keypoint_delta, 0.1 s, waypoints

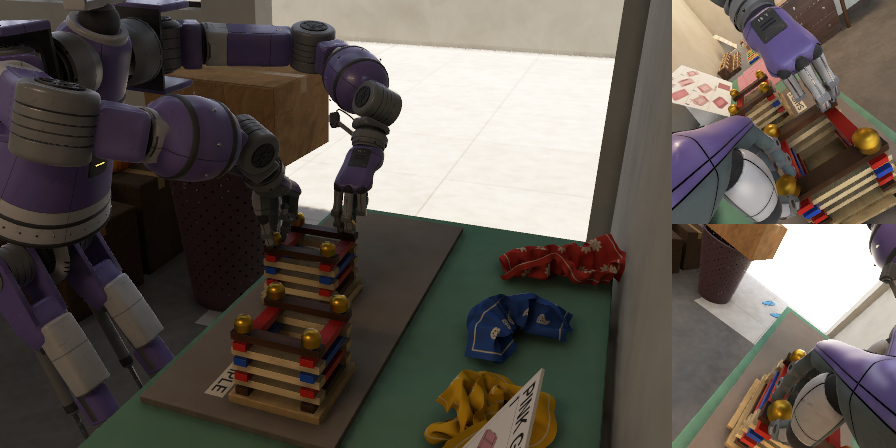R -104 495 1099, 0 100 -1, 34 1 94, 17, tips 14 31 124, 25 63 125, 6 63 125, -10 41 58. L 26 494 1159, 0 100 1, 34 0 94, 17, tips 15 -32 124, 25 -64 125, 5 -63 125, -10 -41 57. Base. Camera 634, 0 39 92, 100 -1 0

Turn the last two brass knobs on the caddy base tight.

R500500500499500516500500483t503524491i497486495m499487495r500501498 L500499500501500482500500515t502477491i497514495m500512495r500500499 B500500500
